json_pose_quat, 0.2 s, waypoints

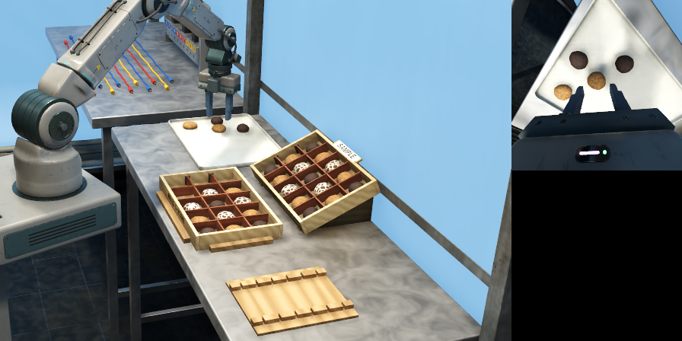R 661 143 917, 0 0 -100, 42 -91 0, 49. Base. Camera -678 -1528 1706, 61 68 -41, 76 -65 4
{"arm": {"position": [0.661, 0.143, 0.917], "rotation": [0.001, 0.976, 0.216, 0.002], "gripper": 0.049}, "base": [0.000, 0.000, 0.000]}

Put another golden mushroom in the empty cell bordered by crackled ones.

{"arm": {"position": [0.662, 0.144, 0.917], "rotation": [0.001, 0.976, 0.216, 0.005]}}
